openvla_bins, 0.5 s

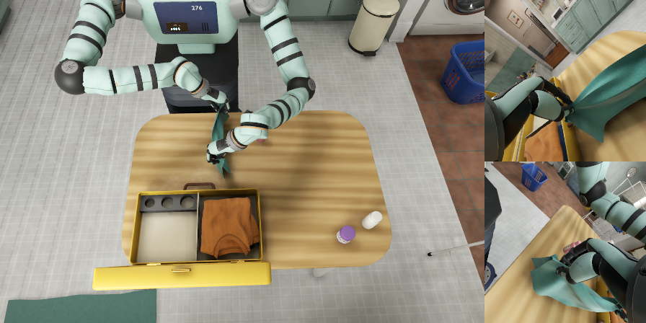R -81 -177 1070, -3 46 89, 99 13 -3, 0, tips 14 36 102, 18 49 105, 5 47 104. L -76 -11 976, -6 46 89, 98 -13 14, 0, tips 14 -36 103, 18 -45 105, 2 -42 103. Base. Camera 981, 1 -46 -89

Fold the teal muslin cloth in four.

105 130 130 130 143 121 0 128 128 128 128 128 128 128 128 128 104 129 130 128 142 121 0 128 128 128 128 128 128 128 128 128 128 128 128
